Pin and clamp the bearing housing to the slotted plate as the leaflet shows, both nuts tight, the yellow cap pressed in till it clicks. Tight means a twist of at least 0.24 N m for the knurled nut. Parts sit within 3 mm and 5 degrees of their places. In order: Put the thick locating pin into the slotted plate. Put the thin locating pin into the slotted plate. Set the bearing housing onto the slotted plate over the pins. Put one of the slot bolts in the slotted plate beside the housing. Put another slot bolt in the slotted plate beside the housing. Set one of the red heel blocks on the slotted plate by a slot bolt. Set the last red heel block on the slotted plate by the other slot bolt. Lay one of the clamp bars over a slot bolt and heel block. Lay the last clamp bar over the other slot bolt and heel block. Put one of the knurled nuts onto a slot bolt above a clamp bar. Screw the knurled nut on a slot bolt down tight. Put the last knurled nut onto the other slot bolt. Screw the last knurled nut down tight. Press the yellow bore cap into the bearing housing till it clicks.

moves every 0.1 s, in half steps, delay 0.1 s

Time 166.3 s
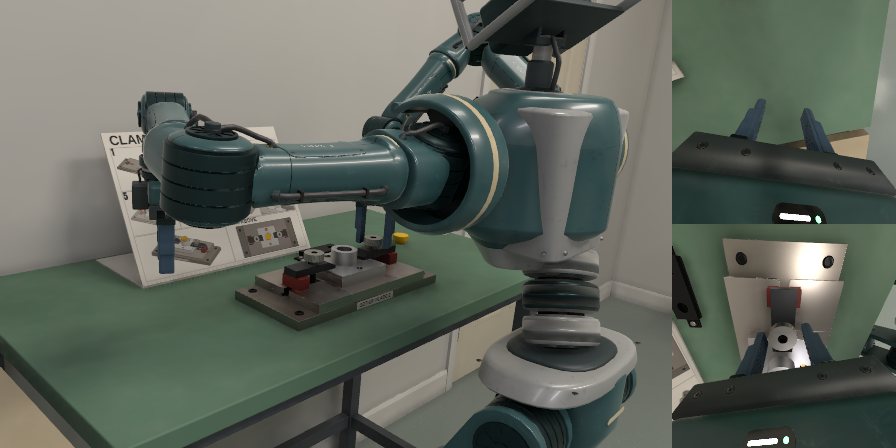C516 R524590540499600500587501451048e572488575 L443580463500600500530500404051e472532394

R500500500500414500500
R500500502500392500500
R500500502500388500500
R500500500500388500500
R500500500500390500500e503524518
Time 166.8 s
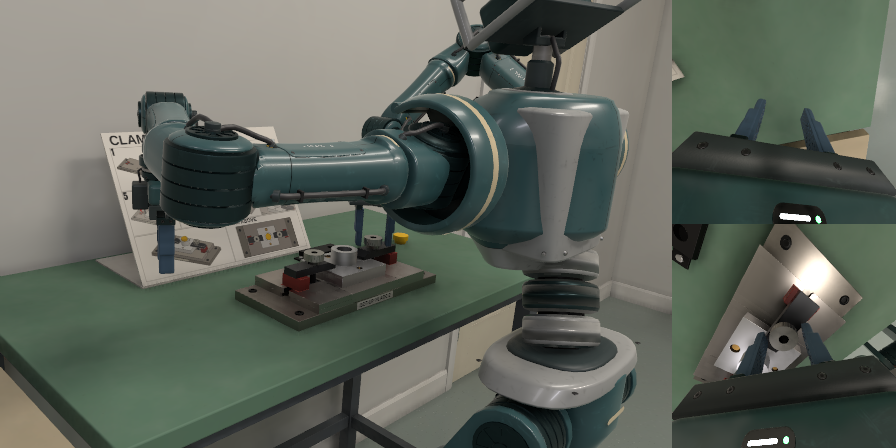C516 R524591540500600500598500521048e573494580 L443580463500600500530500404051e472532394

R498500500500388500500
R498500500500388500500
R500500500500388500500
R500500500500388500500e504520512
R500500500500386500500
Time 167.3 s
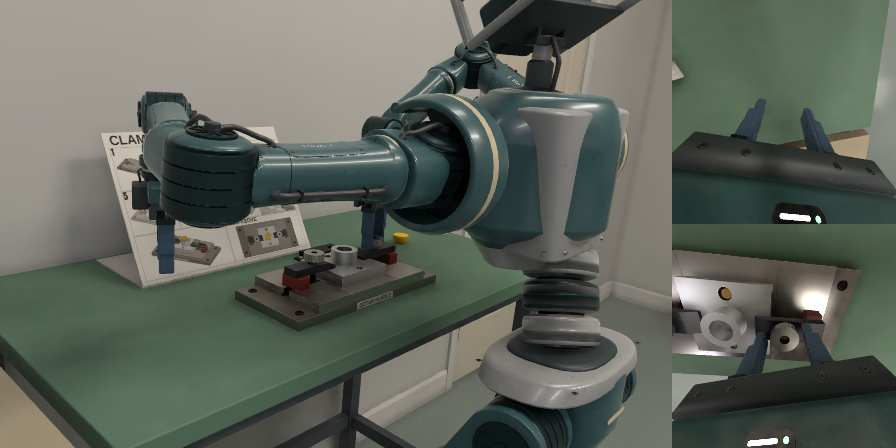C516 R524591540500600500535500594048e574501585 L443580463500600500530500404051e472532394

R500500500500386500500
R500500500500388500500
R500500500500390500500e501514508
R500500500500390500500
R500500500500386498500
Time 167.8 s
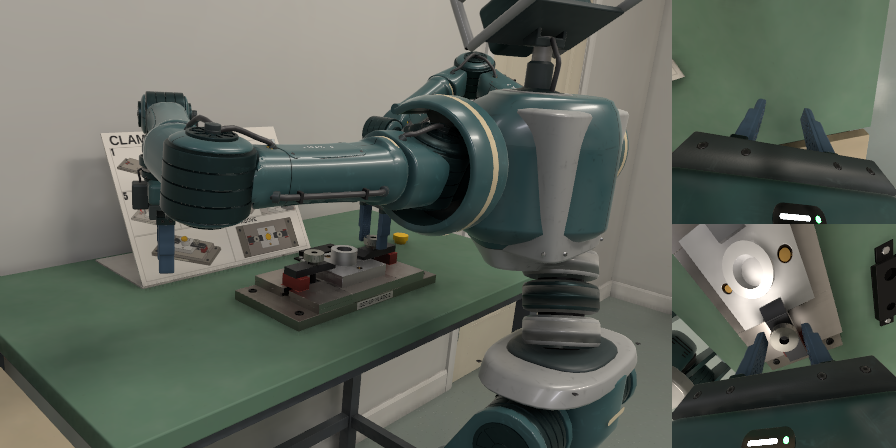C516 R524591540499600500438499579048e575506588 L443580463500600500530500404051e472532394

R500500500500388498500
R500500500500388500500e501512504
R500500500500388500500
R500500500500388500500
R500500500500390500500
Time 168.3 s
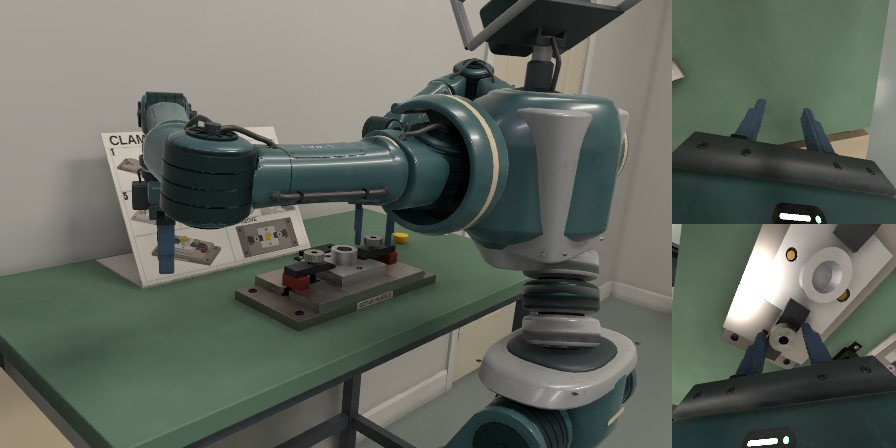C516 R524591540500600500401500488048e575511590 L443580463500600500530500404051e472532394

R500500500500388500500e501510504
R500500500500386500500
R500500500500388500500
R500500500500388500500
R500500500502388500500e498508500
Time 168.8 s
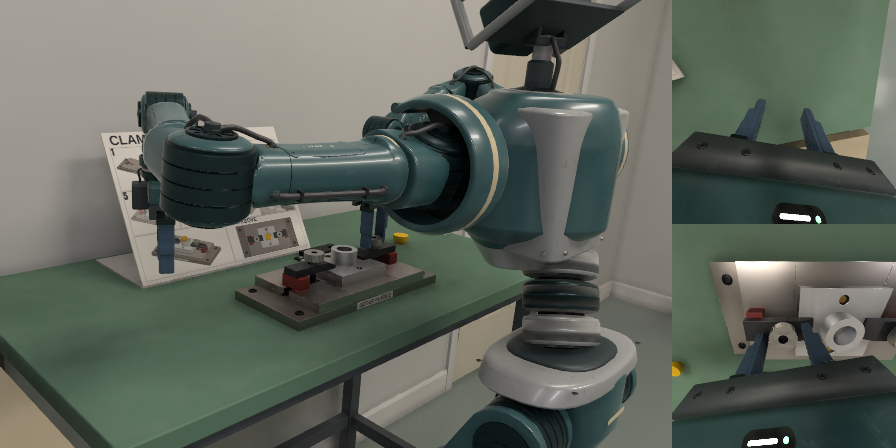C516 R524591540499600500457499410048e575515591 L443580463500600500530500404051e472532394

R498500500502390500500
R500500500500396498500
R500500500500432498500
R500500500500472500500
hold
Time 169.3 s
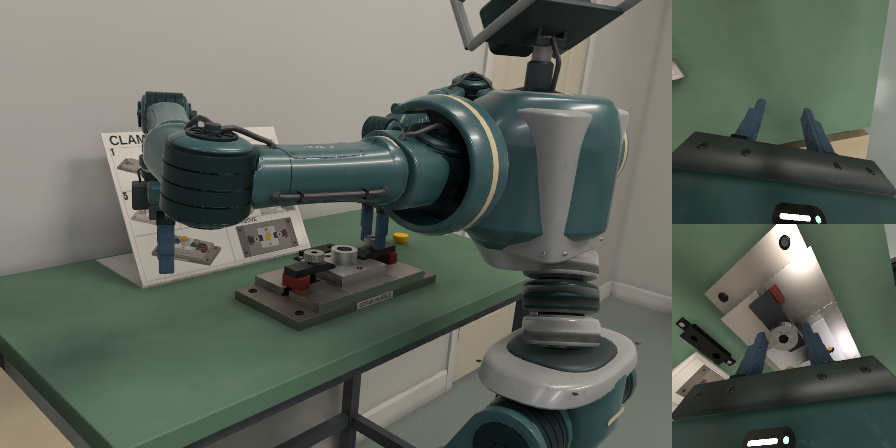C516 R524591540500600500543500410048e575517592 L443580463500600500530500404051e472532394

R500500500
hold
R502502502
R502502502500502500474
hold
R500502500500500500500
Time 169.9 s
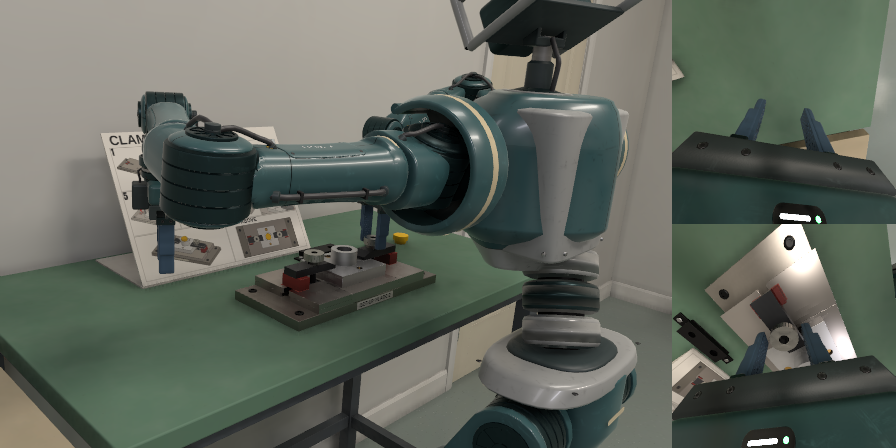C516 R524591540499600500545500411043e576518592 L443580463500600500530500404051e472532394

hold
hold
hold
R498502498500508500500
R498502498500544500500e495490495
R498502498498586500500
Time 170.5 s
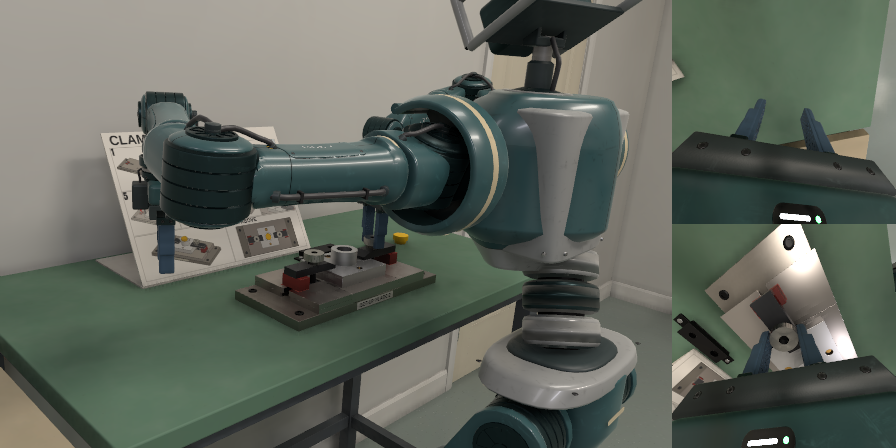C516 R524591540500600500543500410035e576518592 L443580463500600500530500404051e472532394

R498502498498608500500
R498502498498612500500
R500502498500612502500e499486496
R500502498500612502500
R498502498498612500500
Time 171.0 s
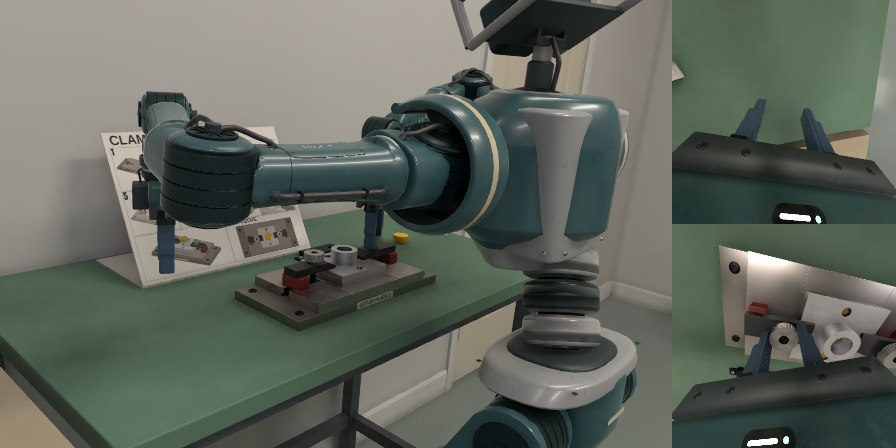C516 R524591540500600500457500410035e575515591 L443580463500600500530500404051e472532394

R498502498498612500500e499488496
R498502498498614502500
R500502498500612502500
R500502500500610500500e499486496
R500502500500610500500
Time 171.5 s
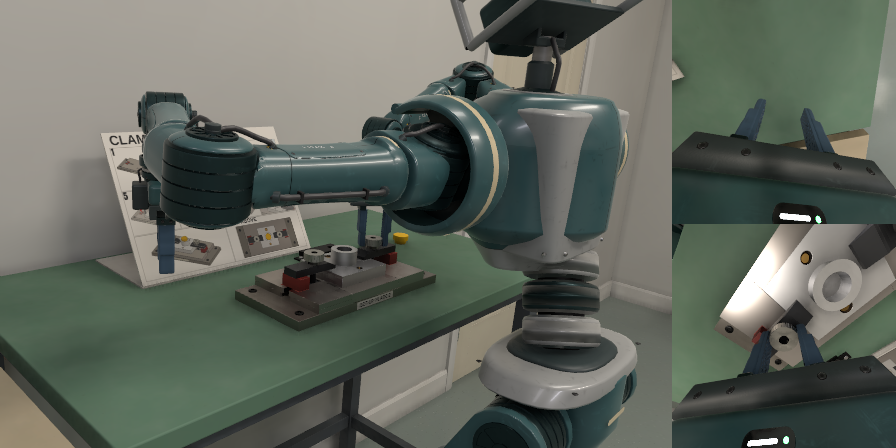C516 R524591540500600500400500490035e575511590 L443580463500600500530500404051e472532394

R500502500500612500500
R500502500500612502500e499482492
R500502500500612500500
R500502500500614500500
R500502500500612500500
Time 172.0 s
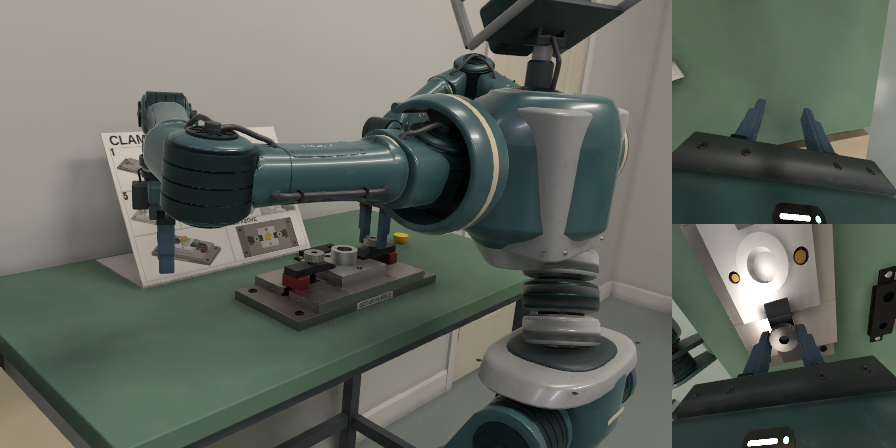C516 R524591540500600500439500579035e575507588 L443580463500600500530500404051e472532394

R500502500500610500500e496478486
R500502500500612500500
R500502498500612500500
R500500498500612500500
R500500498500612500500
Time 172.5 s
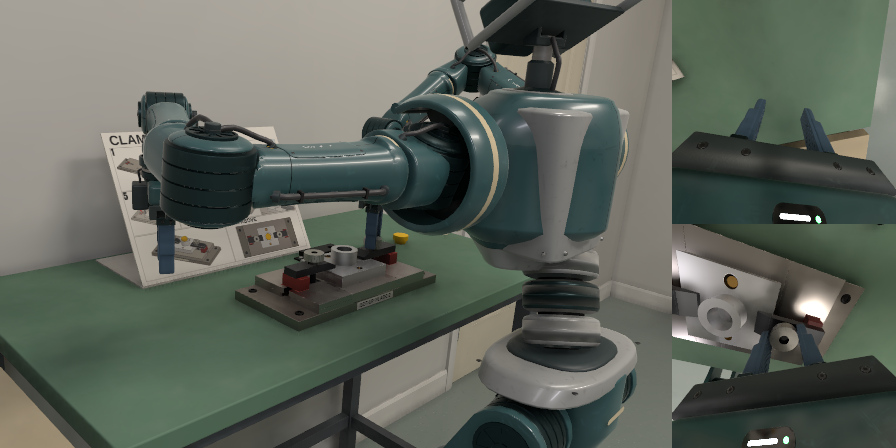C516 R524591540499600500535501594035e574502586 L443580463500600500530500404051e472532394

R500500498500612500500e495472480
R502500500500612500500
R502500500500614498500
R502500500500612498500
R502500500500612498500
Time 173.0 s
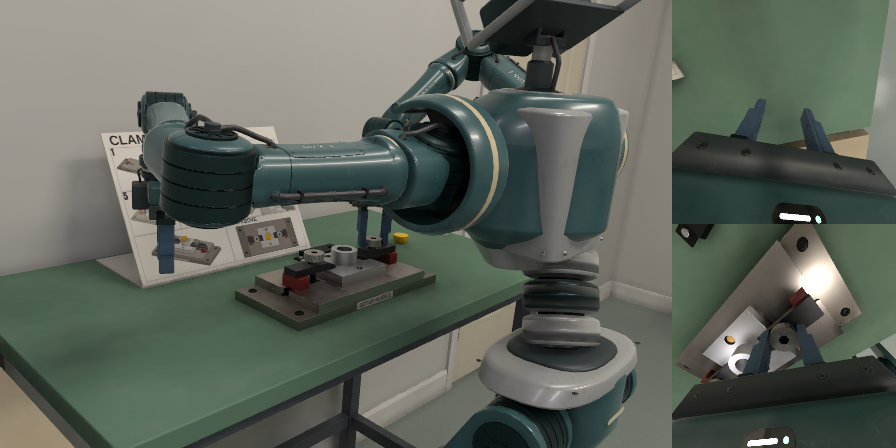C516 R524591540499600500598501520035e573496581 L443580463500600500530500404051e472532394

R502500500500604500500
R502500500500566498500
R502500498500526498500
hold
hold
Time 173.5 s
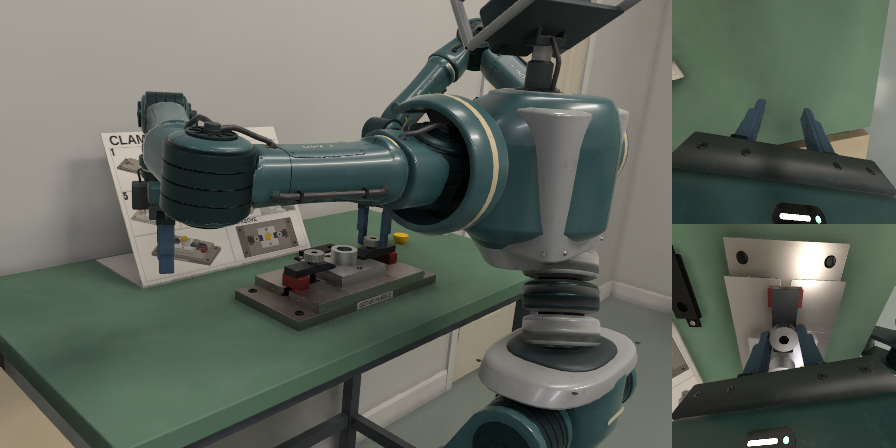C516 R523591540499600500587501451035e572491577 L443580463500600500530500404051e472532394

R502500500500498498514
R502500500500498498513
R500500500
hold
R498500500500494500500
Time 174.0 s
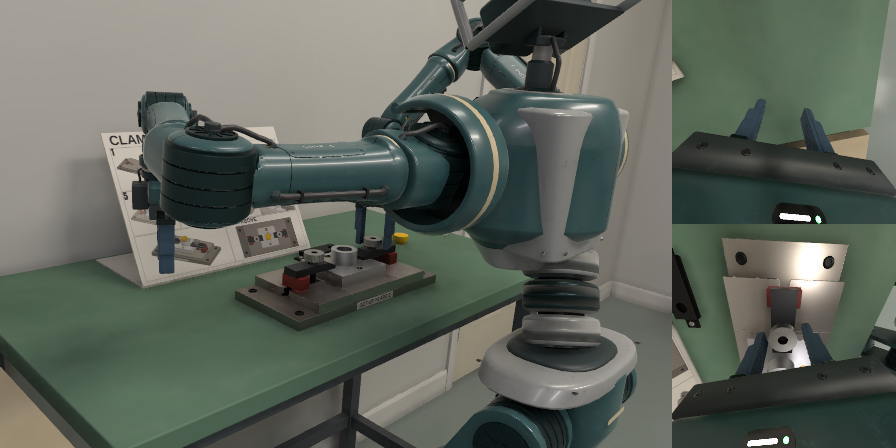C516 R524591540500600500588500452048e572491577 L443580463500600500530500404051e472532394

R500500500500456500500
R500500500500416500500e505518518
R500500500498396500500
R500500500500392500500
R498500500500390500500
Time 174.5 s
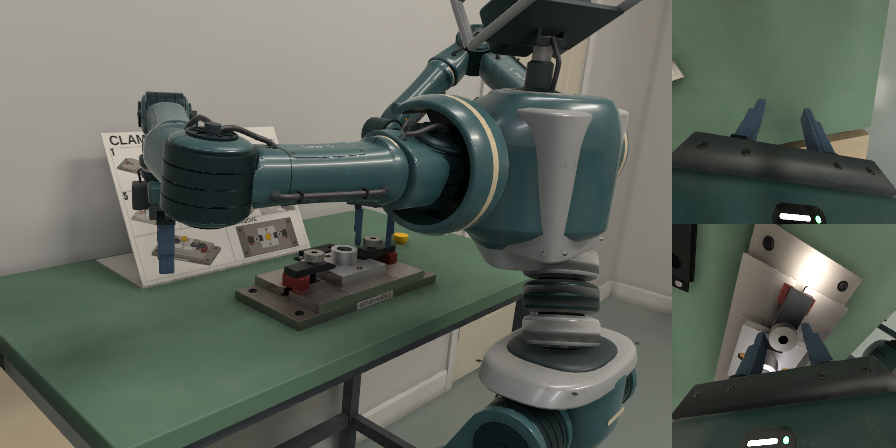C516 R524591540500600500600500499048e573494580 L443580463500600500530500404051e472532394

R498500500500390500500
R500500500500392500500e504520516
R500500500500390500500
R500500500500390500500
R498500500498390500500e504520514
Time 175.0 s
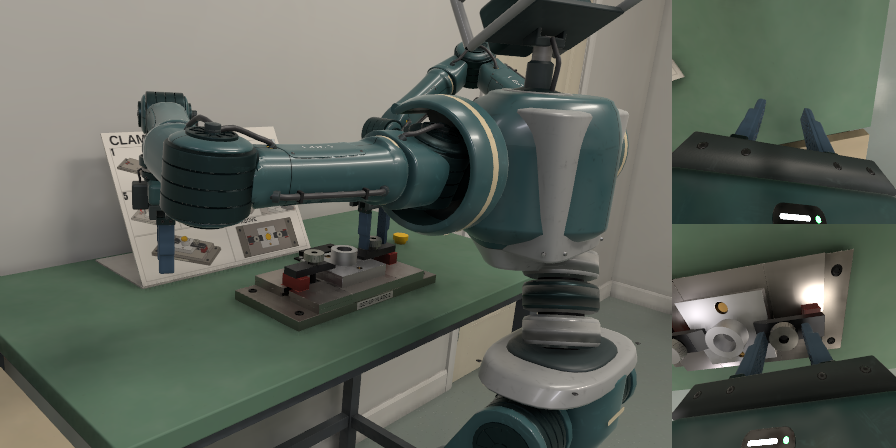C516 R524591540500600500555500583048e573501585 L443580463500600500530500404051e472532394

R500500500500392500500
R500500500500392500500
R500500500500392500500
R500500500500392500500e503516510
R500500500500390500500
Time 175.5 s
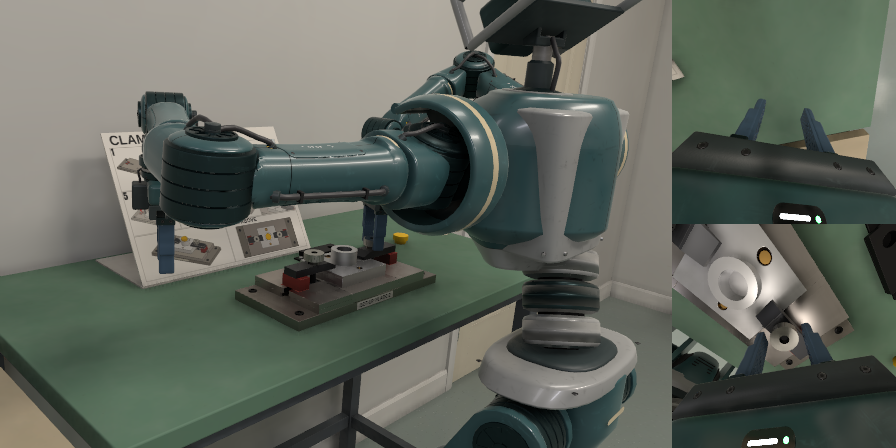C516 R524591540500600500461500592048e574507588 L443580463500600500530500404051e472532394

R500500500500390500500
R500500500500392500500e503512508
R500500500500392500500
R500500500500390500500
R500502500500392500500e501512504
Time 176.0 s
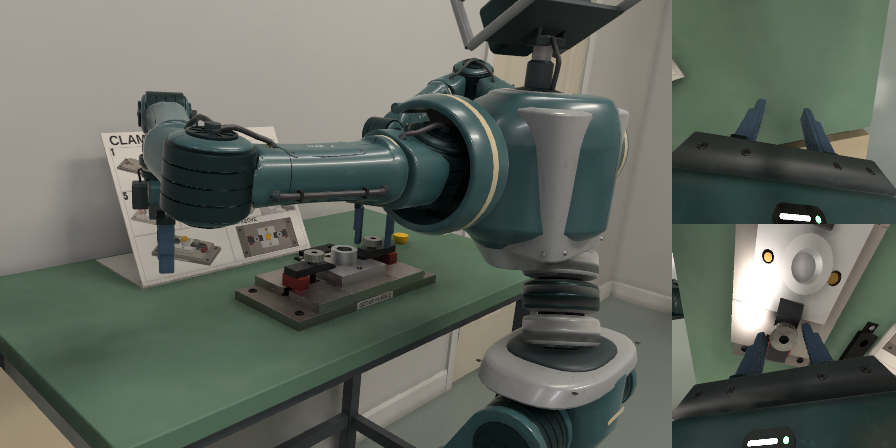C516 R524591540499600500402499518048e575510590 L443580463500600500530500404051e472532394

R500500500500390500500
R500500500500392500500
R500500500500390500500
R500500500500398500500e500508502
R500500500500434500500
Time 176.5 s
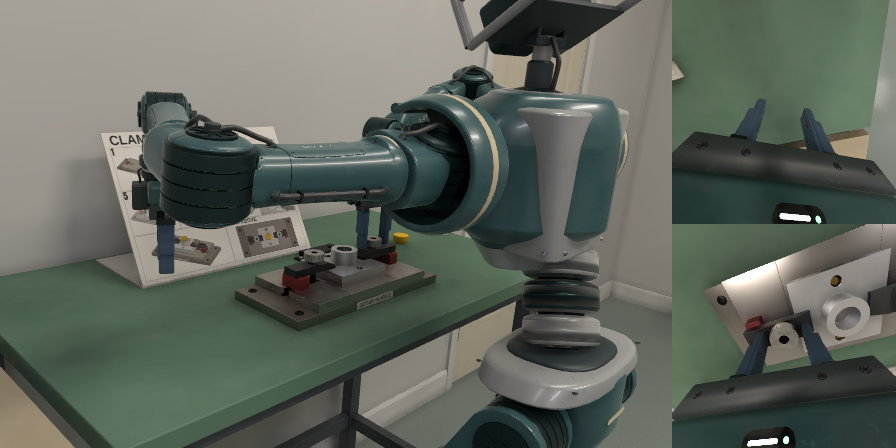C516 R524591540499600500431499428048e575514591 L443580463500600500530500404051e472532394

hold
hold
hold
R500500500502500500500
R498502500502500498474
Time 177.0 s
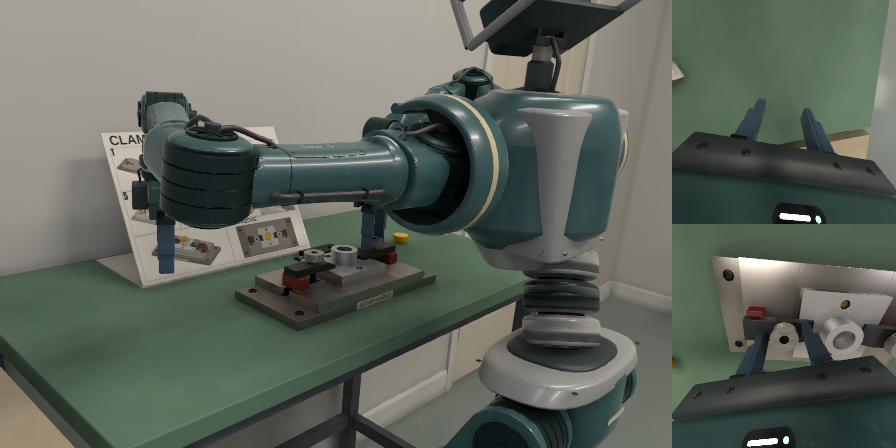C516 R524591540499600499455499411048e575515591 L443580463500600500530500404051e472532394

hold
hold
hold
R502500500500508500500
R502500500500546500500
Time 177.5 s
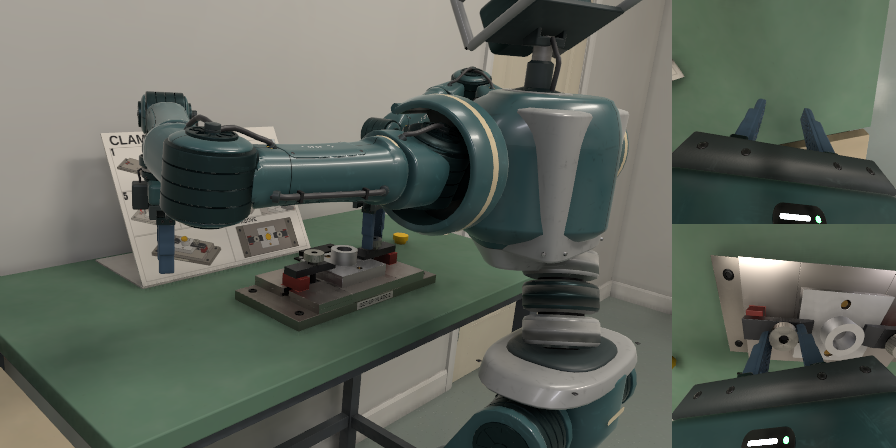C516 R523591540500600500454500411035e575515591 L443580463500600500530500404051e472532394

R500500500500588500500
R500500498500610500500
R500500498500614502500e499484494
R500500498500616502500
R500500498500616502500
